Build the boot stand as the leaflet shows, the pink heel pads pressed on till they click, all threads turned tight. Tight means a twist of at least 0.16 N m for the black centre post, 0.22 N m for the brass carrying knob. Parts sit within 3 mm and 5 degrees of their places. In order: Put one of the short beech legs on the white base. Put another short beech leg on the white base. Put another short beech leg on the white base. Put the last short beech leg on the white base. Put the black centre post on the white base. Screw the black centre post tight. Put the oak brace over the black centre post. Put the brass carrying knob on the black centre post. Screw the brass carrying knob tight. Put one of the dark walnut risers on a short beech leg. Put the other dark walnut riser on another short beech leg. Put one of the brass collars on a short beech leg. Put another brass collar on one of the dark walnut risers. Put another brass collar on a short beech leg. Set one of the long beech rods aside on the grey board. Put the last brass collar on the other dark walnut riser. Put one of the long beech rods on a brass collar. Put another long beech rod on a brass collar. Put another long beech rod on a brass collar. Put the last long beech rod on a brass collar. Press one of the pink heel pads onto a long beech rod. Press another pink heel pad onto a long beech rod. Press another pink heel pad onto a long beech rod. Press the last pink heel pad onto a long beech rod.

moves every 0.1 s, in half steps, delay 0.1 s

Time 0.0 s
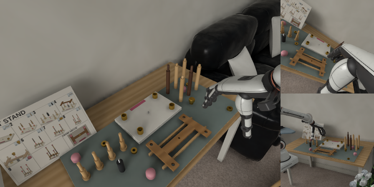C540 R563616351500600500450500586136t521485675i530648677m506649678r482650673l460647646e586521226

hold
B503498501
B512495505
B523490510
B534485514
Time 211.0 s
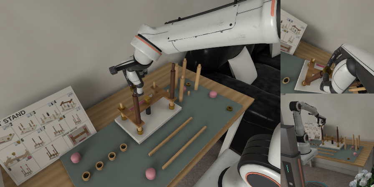C540 R483613391500600503457497590014t524541654i525589657m509563589r485561579l469560572e579521298

R502536501
R502526501
R503514499
hold
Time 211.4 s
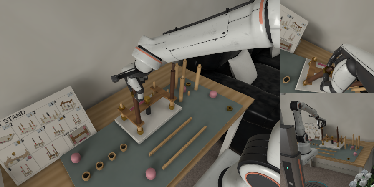C540 R483620391500600503457497590014t524541654i525589656m509563589r485561579l469560572e577520299

hold
R502500501500502500500t501503499i500497499
R502500501500504500500t500499500i500499500
R500500500500504500500i500501500
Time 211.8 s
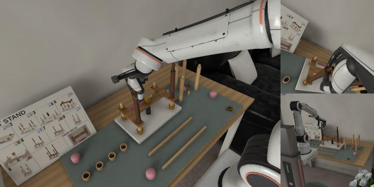C540 R484620391500600503459497591014t524540654i525589657m509563589r485561579l469560572e577520299

R500500500500504500500t500499500i500502500
R502500501500504500500t500498500i500503500
R503496499500504500500t500497500i500503500
R501482498t499493501i499508500m500499506r500498505l501497503
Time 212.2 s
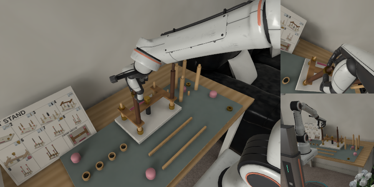C540 R484620391500600503461497592018t524539654i525591657m509563589r485561579l469560572e577520299

R500462500t499496500m500498510l500498504
R502440501m500498510r500497509l501497508
R506428501m500500508r500499506l501500505
R526440507m500501506r500500505l501500503
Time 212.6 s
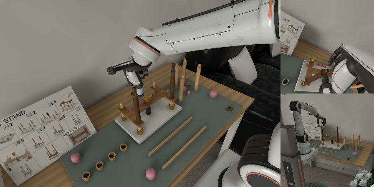C540 R484608391500600504462497592025t523534654i524599657m509561601r486558588l469556580e580521297

R548466512r500500503l501500502
R571504520r500500503l500500502
R585538523r500500503l500500502
R592556526m500500501r500499502l500500502
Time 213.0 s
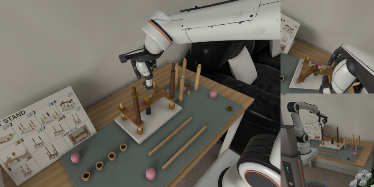C540 R498608395500600503461497592025t523534654i524599657m509562605r486558592l469556582e584522290

R591556525500502500500r500499502
R590554523l501499501
R590554523l501499501
R591554525
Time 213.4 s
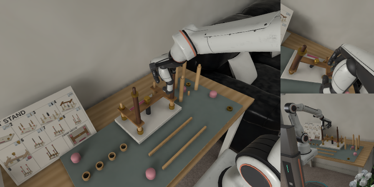C540 R515618400499600503462497592025t523534654i524599657m509562605r486557594l469556584e583523285

R591556525
R592554524
R590554523
R587552524501502498500
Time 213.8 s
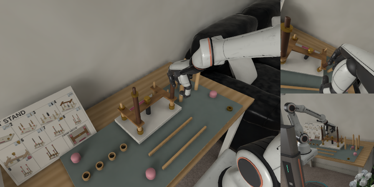C540 R537632406499600503462497593025t523534654i524599657m509562605r486557594l470555584e576522285

R581550523
R581550523
R581548523503500499500
R583550523
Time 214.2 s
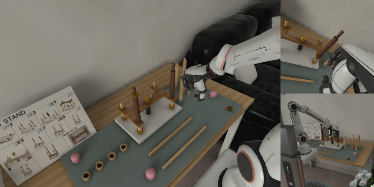C540 R556643411499600503463497593025t523534654i524599657m509562605r486557594l470555584e572520295

R584552524
R586554525
R589554525501502498500
R591556525
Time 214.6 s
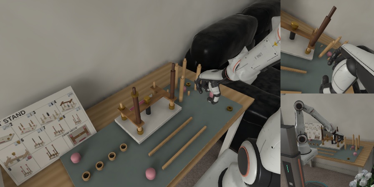C540 R575655416498600503463497593025t523534654i524599657m509562605r486557594l470555584e574521313

R588554526
R586552525
R589552525
R589552525
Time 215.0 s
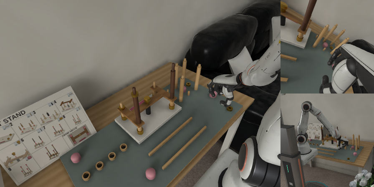C540 R592666421498600503463497593025t523534654i524599657m509562605r486557594l470555584e581524326

R588552526501502498500
R581552523
R565552519
R543548514
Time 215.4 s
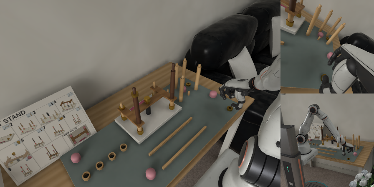C540 R611678426498600503464497593025t523534654i524599657m509562605r486557594l470555584e594531341

R521540507
R505526503
hold
hold
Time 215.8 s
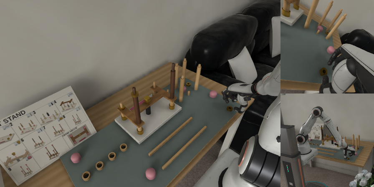C540 R616686428499600503464497593025t523534654i524599657m509562605r486557594l470555584e601538348

hold
hold
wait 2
R496498498
hold
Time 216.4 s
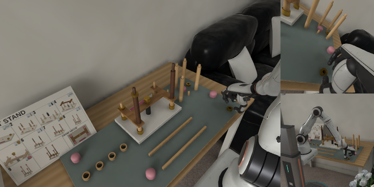C540 R616686428499600503464497593025t523534654i524599657m509562605r486557594l470555584e601537347

R496500498
hold
hold
R499510497
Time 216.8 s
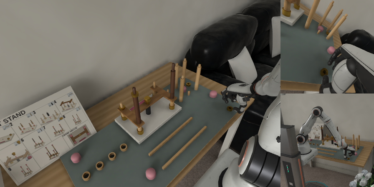C540 R615686428499600503464497593025t523534654i524599657m509562605r486557594l470555584e601537347

R499524497
R499530497
R500524500
R498514499
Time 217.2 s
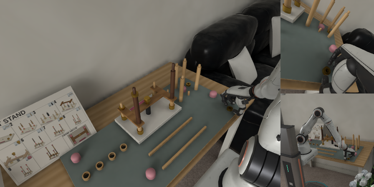C540 R615692428499600503464497593025t523534654i524599657m509562605r486557594l470555584e603540351

hold
R499500497
hold
Rt501504500i500497500
Rt501506500i500495500
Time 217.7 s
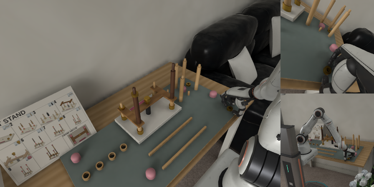C540 R615692428499600503464497593025t523535654i524599656m509562605r486557594l470555584e603541351

hold
Ri501495500
Ri500495500
Rt500501500i500495500
